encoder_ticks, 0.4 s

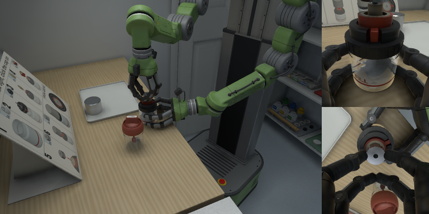R joints -21 9 47 59 116 152 23, 530 -30 122, 0 0 -100, -41 91 0, 20, tips 19 -17 146, 18 19 146, -18 6 143, -18 -5 143. L joints -17 -17 10 82 110 -28 -11, 511 -37 30, 75 -64 -14, -65 -76 0, 57, tips 18 35 145, 18 -39 147, -18 -39 147, -18 35 145. Torso joints 724. Base. Camera 962 533 571, -55 -61 -58, -74 68 -1
1814,2150,2583,2716,3369,3780,2305,20,19,-17,146,18,19,146,-18,6,143,-18,-5,143,1854,1851,2165,2986,3305,1733,1919,57,18,35,145,18,-39,147,-18,-39,147,-18,35,145,724,0,0,2048

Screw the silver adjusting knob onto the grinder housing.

1834,2130,2604,2712,3366,3788,2868,5,19,-4,141,18,1,140,-18,1,140,-18,0,140,1855,1858,2155,2989,3308,1732,1918,42,18,3,135,18,8,129,-18,8,128,-18,-9,128,724,0,0,2048
